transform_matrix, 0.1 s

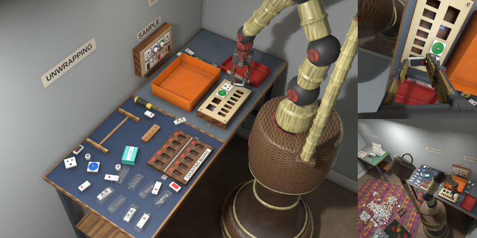R 301 -243 138, 0 0 -100, 100 2 0, 47. Base. Camera 248 1228 1474, 16 -64 -75, -97 -24 0
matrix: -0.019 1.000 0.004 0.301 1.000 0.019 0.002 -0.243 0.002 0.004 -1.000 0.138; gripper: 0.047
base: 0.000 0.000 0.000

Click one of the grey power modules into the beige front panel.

matrix: 0.245 0.970 0.005 0.292 0.970 -0.245 0.002 -0.256 0.003 0.004 -1.000 0.116; gripper: 0.038
